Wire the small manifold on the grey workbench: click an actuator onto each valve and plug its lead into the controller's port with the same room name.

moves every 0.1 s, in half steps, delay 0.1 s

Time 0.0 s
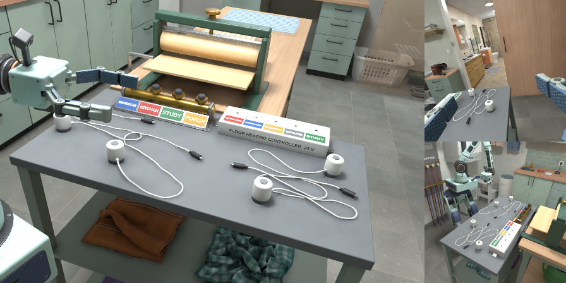C533 R468572389599507489489495401138e395483370

hold
B502497500
B507490500
B514482500
B519476500
B519475500
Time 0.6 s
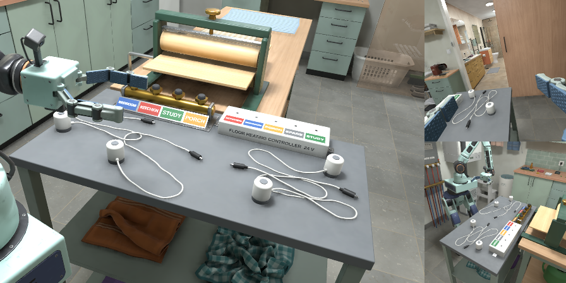C533 R474572390599507489489495401138e400483371

B517478500
B511485500
hold
hold
hold
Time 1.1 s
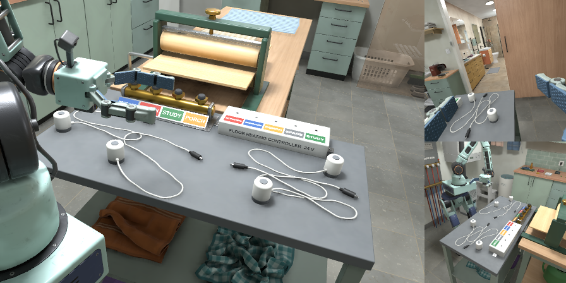C533 R485572391599507489489495401138e412483372

hold
hold
hold
hold
R500502498500502502500
R499508492502504504500
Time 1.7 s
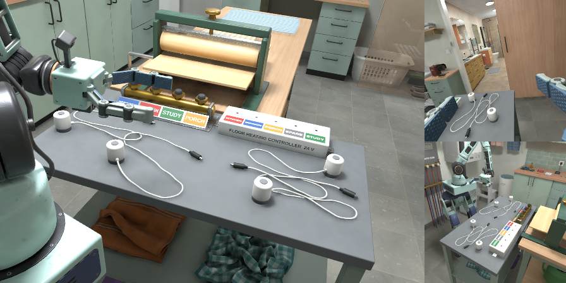C533 R484572391599507489489495401138e412483372

R501516484505508506500
R500524476507512509500e516498505
R497530468509516513500e524494504
R494536460512522517500e528492503
R488544455514526519500e531492505
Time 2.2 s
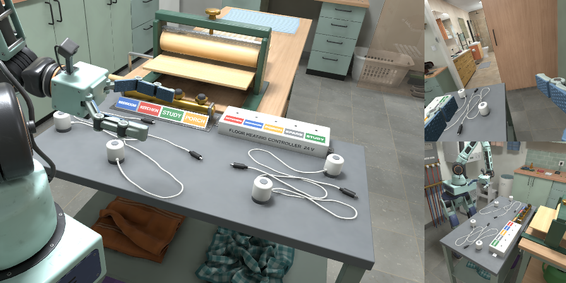C533 R484578385596517479479499402138e415483373

R481550452516530523500e534492503
R473554448518536524500e540490500
R463558447522540526500e544490500
R451558450524544526500e548488496
R439556453526550526500e550488493
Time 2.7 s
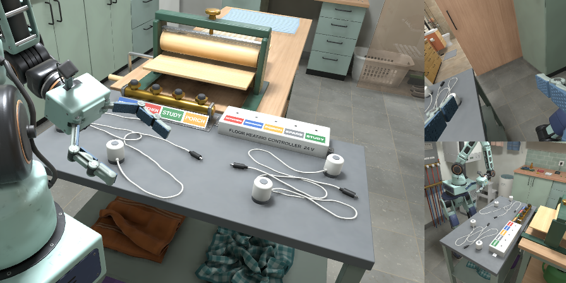C533 R477592371580542456449508415138e424481374

R428556460528554525500e551488489
R417554472530558525500e553486485
R408548484530562525500e554486481
R402540501532566525500e554486477
R395532520532570523500e552484473
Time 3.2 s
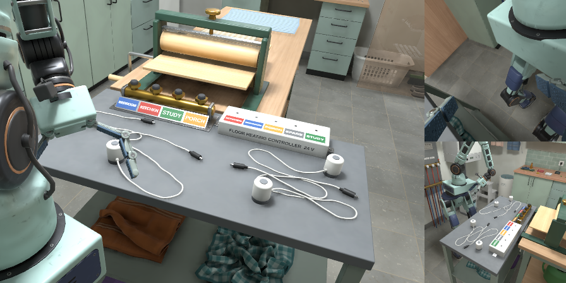C533 R455606363538570440411510455138e437478371

R397522536532572521500e549486469
R404514549530576519500e549486467
R428508545521580514500e548492473
R452506541513582511500e550496479
R466504541509582511500e552500481
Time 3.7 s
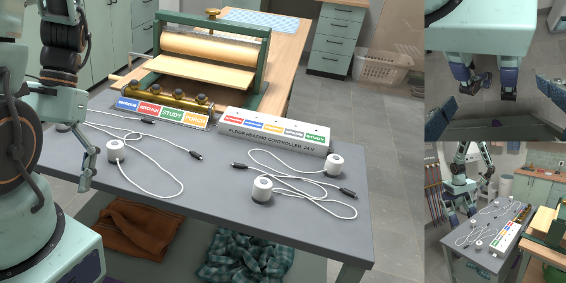C533 R432611373488587452403499524138e450475365

R477500550507582509500e550500479
R487498555505580508500e546502476
R498496560503580508500e544502474
R508494564501578508500e542502472
R518492565501576508500e539500470
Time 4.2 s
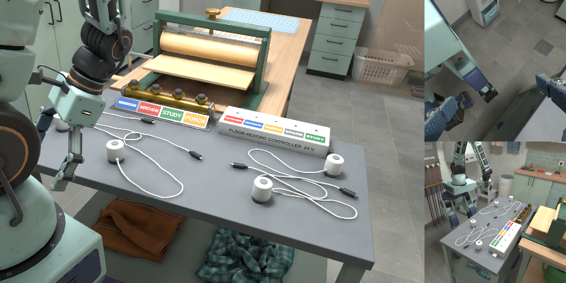C533 R428611388453586480447491584138e462474359

R528490564501574506500e535500467
R538488561499572506500e533498465
R545490554499568506500e527500465
R551490550499566506500e525500466
R552490543499562508500e521500468
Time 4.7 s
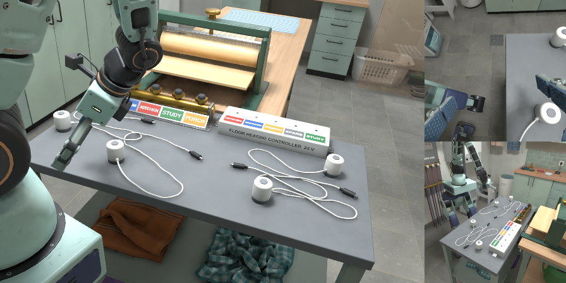C533 R437608404446583514512491599138e471474350

R554490537497556508500e517500470
R553492531497550506500e515500470
R553492525499546506500e514500473
R548494518499540506500e510500475
R543494514498534504500e508500479
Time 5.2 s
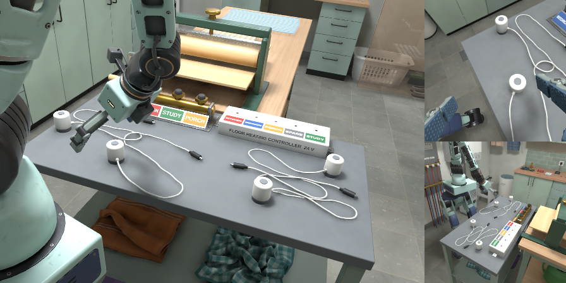C533 R452605413453580537558496581138e476474342

R537496511498530504500e506500481
R531496507498524504500e505500486
R522498504498518502500e503500490
R516498505500512500500e501500492
hold
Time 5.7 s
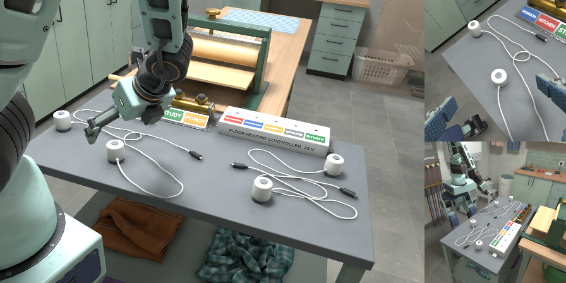C533 R460604415460579546575500566138e478474338

hold
R500500500500500500500
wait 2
R496506502500500500493
R495512507500500500474
R491522511
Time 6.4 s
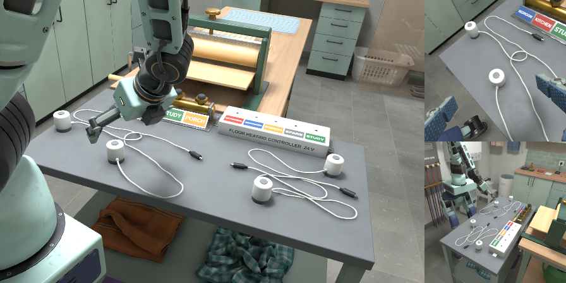C533 R461605415461579547576500565138e479475338

R489530515500500500460
R488536517500500500470
R488538519500500500466
R486538521
R484538522500500500487
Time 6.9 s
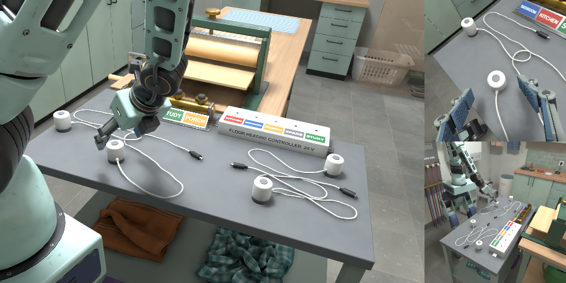C533 R458613419460579547576500565079e491483342

R484538522
R484538522
R486530517
R489522513
R495512507
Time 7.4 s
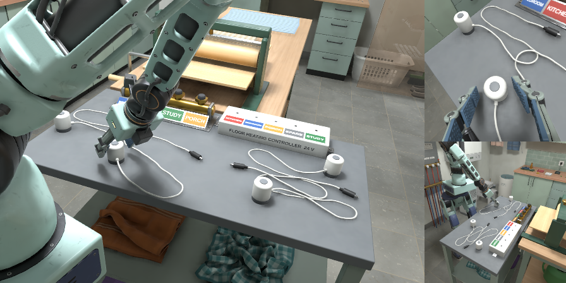C533 R453623425460579547576500565066e507498346

R498504502
hold
R500500500500500500460
R500500500500500500460
R500500500500500500460
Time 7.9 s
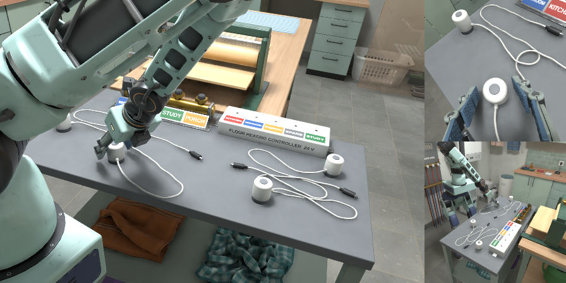C533 R452625426460579547576500565063e511502346

R500500500500500500460
R500500500500500500460
hold
hold
hold
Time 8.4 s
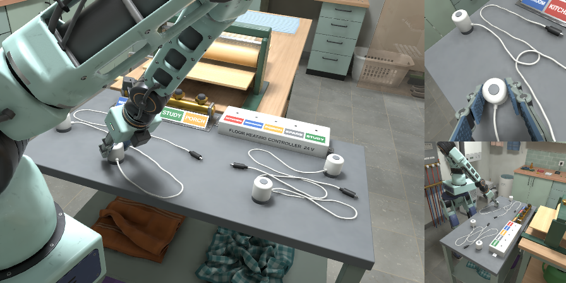C533 R452625426460579547576500565040e510502346

R500488502500504500500
R503472508500508498500
R506450518498512498500
R509434531498518498500
R513424553498524498500
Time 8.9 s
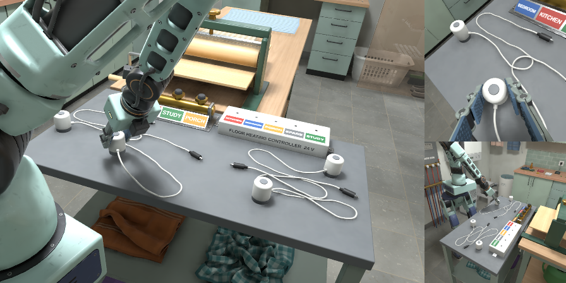C533 R453617429464580549581500559040e504495346

R518422569498528498500
R522428586498528498500
R525440596500528498500
R528456606502530500500
R528468610504530500500
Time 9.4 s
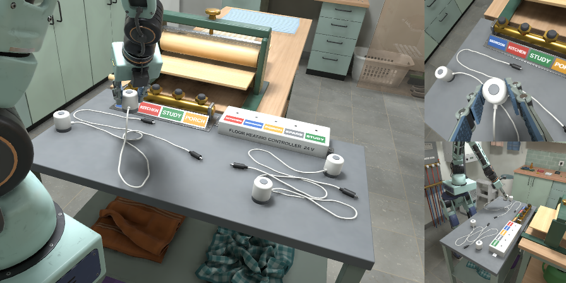C533 R458598450478581555593500537040e471475354

R526478610504530500500
R522488602504528500500
R518498589504524500500
R515504571504518500500
R508504539502510500500
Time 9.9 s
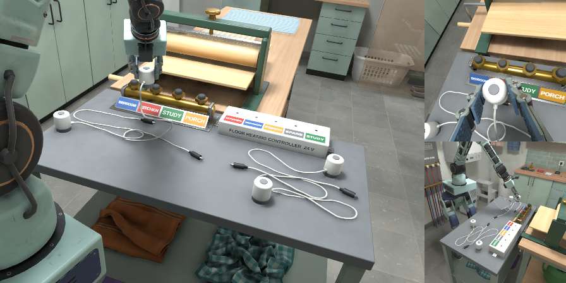C533 R464594477492579561599500514040e460479370

hold
hold
hold
hold
hold
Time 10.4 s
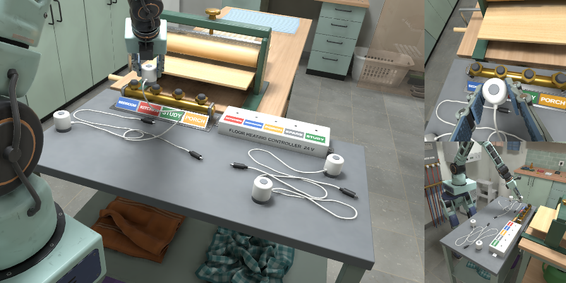C533 R465594480493579561599499511040e458481373

hold
R500502498
hold
hold
hold
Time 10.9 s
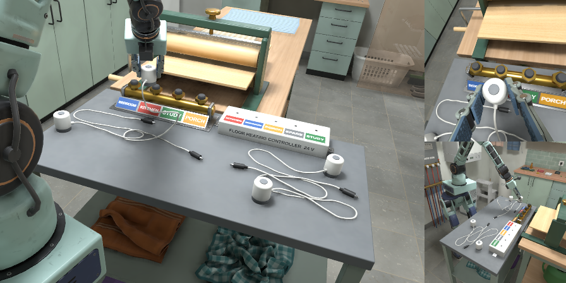C533 R464595480493579561599499511040e459481373

hold
hold
hold
R501502512
R504506526
R506512546
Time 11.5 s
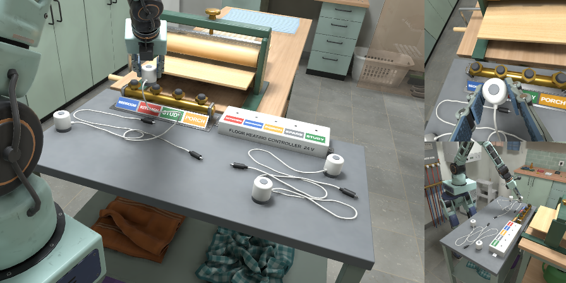C533 R465595481493579561599500511040e459481374

R508516562
R508520566
R508522560502502500500
R506524542
R504524524
